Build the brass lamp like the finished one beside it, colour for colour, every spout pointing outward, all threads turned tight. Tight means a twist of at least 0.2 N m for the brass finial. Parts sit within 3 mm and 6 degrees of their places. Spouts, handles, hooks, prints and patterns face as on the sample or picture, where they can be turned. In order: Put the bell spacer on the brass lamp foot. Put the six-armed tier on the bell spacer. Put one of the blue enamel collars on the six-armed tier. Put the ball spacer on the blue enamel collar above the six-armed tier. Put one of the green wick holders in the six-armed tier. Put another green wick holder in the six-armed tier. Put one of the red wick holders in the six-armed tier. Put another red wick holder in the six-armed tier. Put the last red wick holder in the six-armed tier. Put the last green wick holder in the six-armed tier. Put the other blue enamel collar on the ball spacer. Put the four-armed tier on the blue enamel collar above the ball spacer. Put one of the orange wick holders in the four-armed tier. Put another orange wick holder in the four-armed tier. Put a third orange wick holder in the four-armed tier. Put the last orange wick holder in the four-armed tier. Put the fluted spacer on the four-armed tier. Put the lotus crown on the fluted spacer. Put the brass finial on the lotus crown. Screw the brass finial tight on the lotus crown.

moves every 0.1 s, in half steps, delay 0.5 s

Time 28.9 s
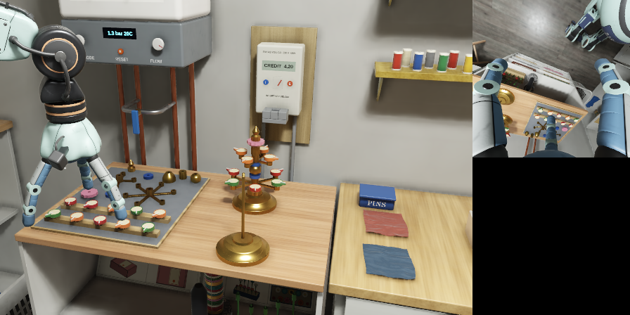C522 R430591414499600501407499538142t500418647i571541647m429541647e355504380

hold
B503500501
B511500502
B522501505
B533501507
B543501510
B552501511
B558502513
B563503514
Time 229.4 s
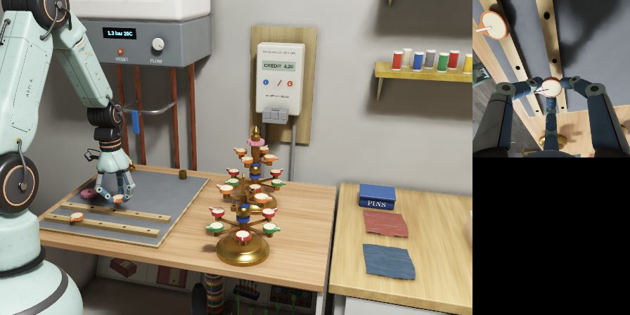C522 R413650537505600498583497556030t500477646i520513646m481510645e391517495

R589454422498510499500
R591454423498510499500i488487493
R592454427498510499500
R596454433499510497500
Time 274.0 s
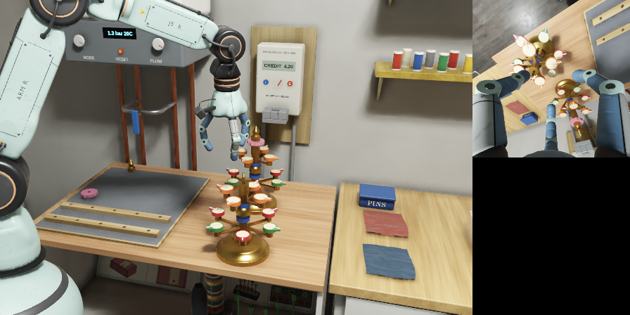C522 R488599506501600507470493595077t500453647i540523646m459523646e411513473

R399552561499498502500
R399552563499498502500
R398552565499496502500
R396554564497496501500
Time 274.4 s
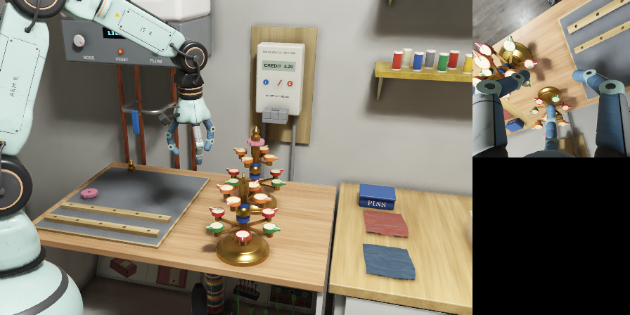C522 R466609520501600505468495595078t500453647i541523646m459523647e400510475

R397554562497496501500
R396552564
R398552565501498503500
R399554563499496502500
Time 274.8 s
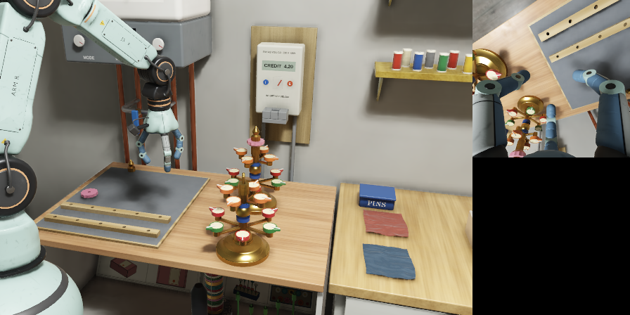C522 R444621533500600504466497594078t500453647i541523646m459523647e395510478

R399554563
R399552563499498502500
R401550562
R406550561501498503500
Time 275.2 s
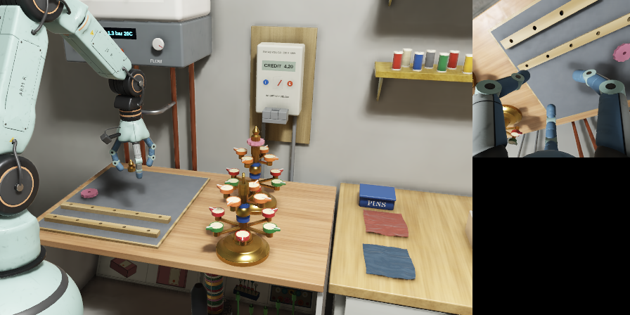C522 R421632546500600501464499593078t500453647i541523646m459523647e392512485

R414546556
R428536544500498500500
R444528534
R459522527
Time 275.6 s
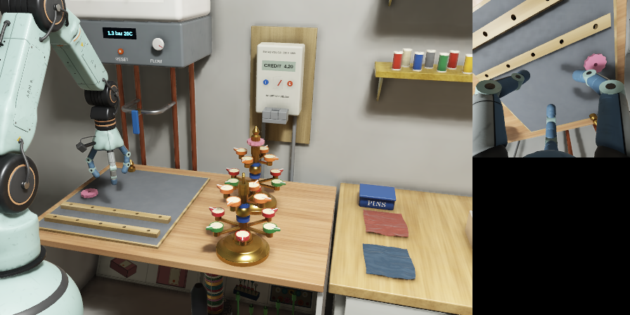C522 R399643559500600500462500593078t500453647i541523646m459523647e388518498

R480512515501500503500
R494504504
hold
hold
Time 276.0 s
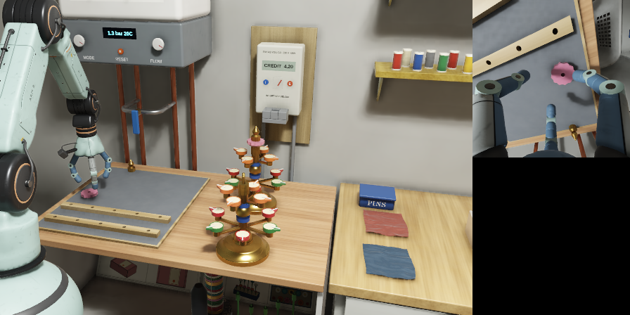C522 R382652570501600499461501592078t500453647i541523646m459523647e382526510

hold
hold
hold
R500516500t500505500i496498500m504498500
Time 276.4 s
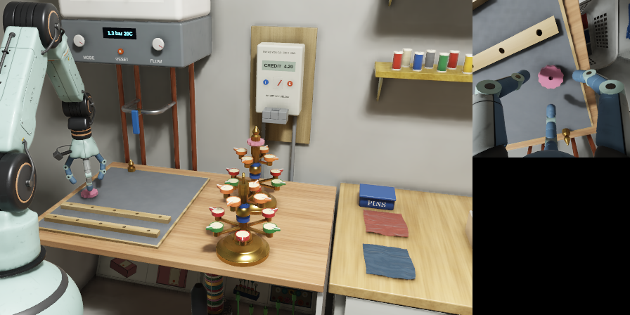C522 R378654573500600500461500592078t500453647i541523646m459523647e380529513

R500532500
R500538500500502500500t500505500i496498500m504498500
R500534500t500505500i496498500m504498500
R501526498t500505500i496498500m504498500
R501520498t500505500i496498500m504497500
R500510500t500505500i496498500m504497500
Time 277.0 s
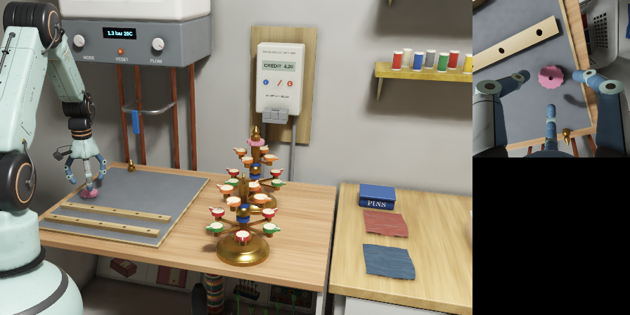C522 R378656572499600500461500592077t500454647i540523646m460523647e380530514

Rt500505500i496498500m504497500
Rt500506500i496497500m504498500
Rt500505500i496497500m505498500
Rt500505500i496497500m505498500
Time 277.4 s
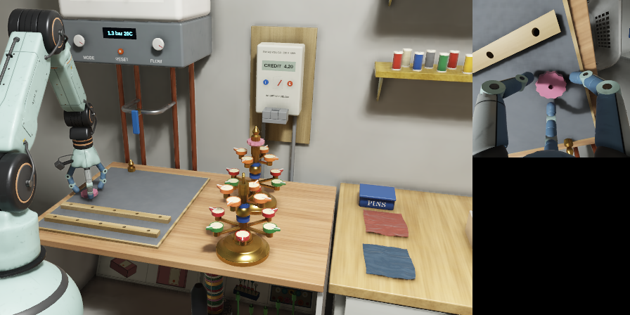C522 R378663572500600500462500593065t500461647i535520646m465521647e380533518

Rt500500499i496498500m504498500
Rt500499500i499500500m504497500
Rt500505499i495498499m504497499
Rt500512497i488493496m512493496
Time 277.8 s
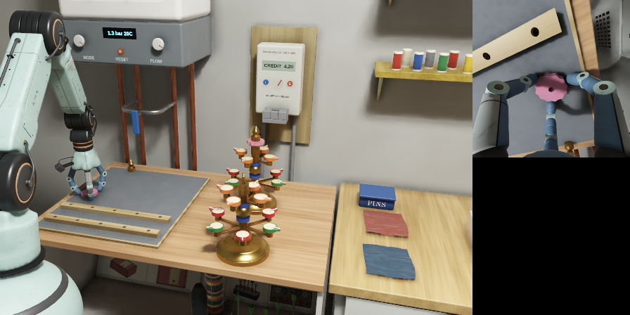C522 R378664572500600500462500593054t500467647i531518646m469517647e380534518

Rt500517494i481489492m519490492
Rt500516494i480488491m520489491
hold
R500496500
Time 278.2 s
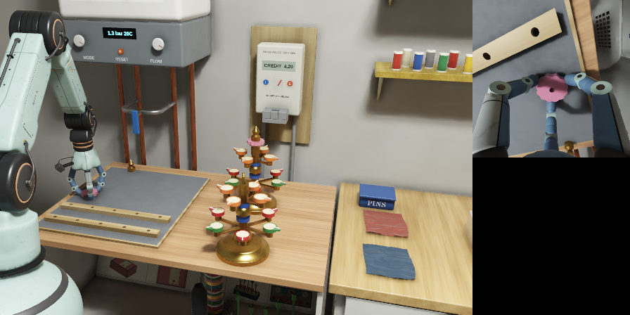C522 R378664572500600500462500593048t500469647i528516647m473516647e380534518

R503478499i481489492
R511458493
R535440478
R561432461500502500500
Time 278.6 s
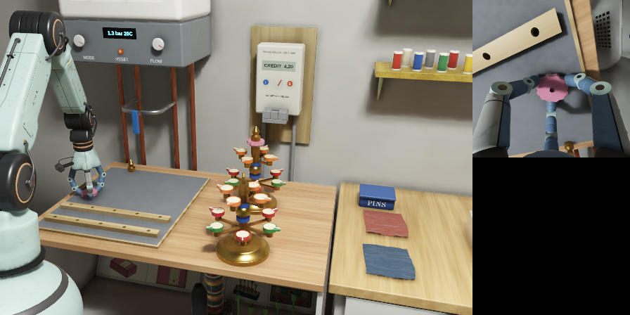C522 R378664572500600500462500593044t500472646i527516646m474515646e380534518

R584434450
R598442440498502499500
R606446436
R605450438
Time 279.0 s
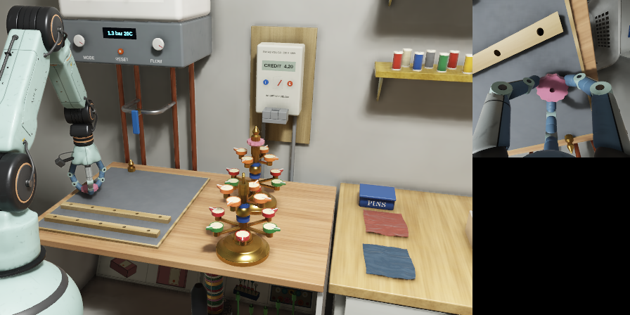C522 R380658571500600500462500592044t500472646i527516646m474515646e380531515

R606450436498502499500
R606450434
R604452436499504497500
R606452436
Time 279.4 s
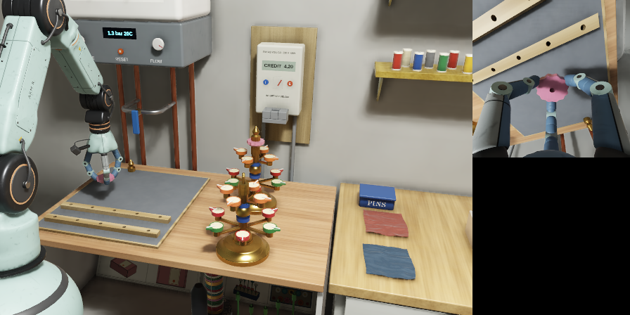C522 R399644560499600500463500593044t500472646i527516646m474515646e387521502

R606450436498502499500
R608450437500502500500
R610450436
R608450435499504497500
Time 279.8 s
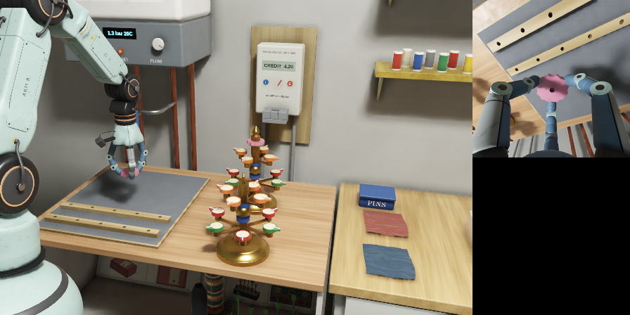C522 R421634546499600500464499593044t500472646i527516646m474515646e392514490

R608450437
R605450438
R608450437498502499500i480490491
R608450435
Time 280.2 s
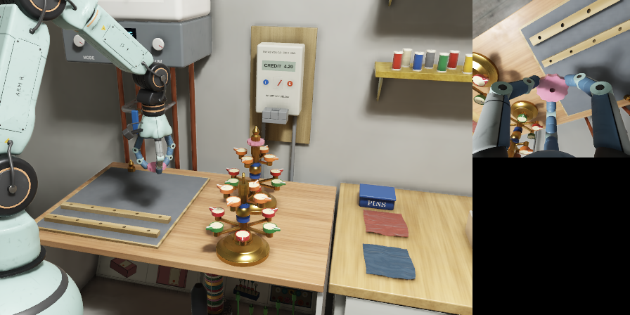C522 R444623533498600501466498594044t500472646i527516646m474515646e396511481

R606452436498502499500
R603454439
R590460446499502497500
R577466454
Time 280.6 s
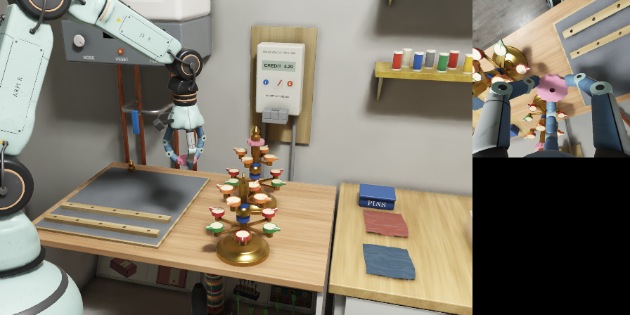C522 R466612519499600501467498595044t500472646i527516646m474515646e401511477

R558474467
R542480476
R522488486
hold
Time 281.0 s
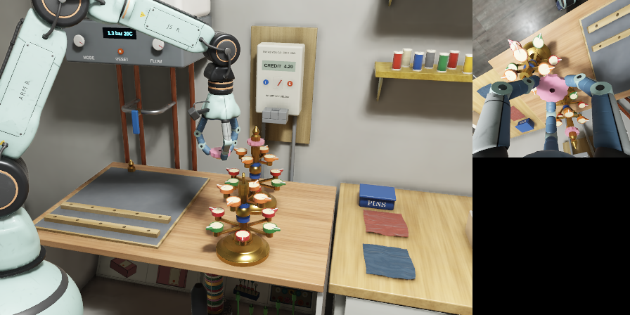C522 R489602506498600501469499595044t500472646i527516646m474515646e411514476

R500500500
Ri481490492m520491491
hold
hold
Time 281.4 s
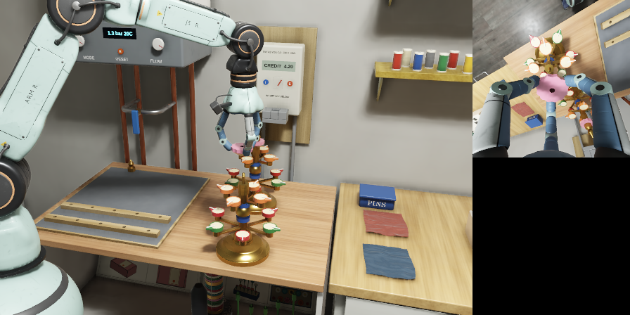C522 R500597499499600501469499595044t500472646i527516646m474515646e419517474

hold
hold
hold
R500520500
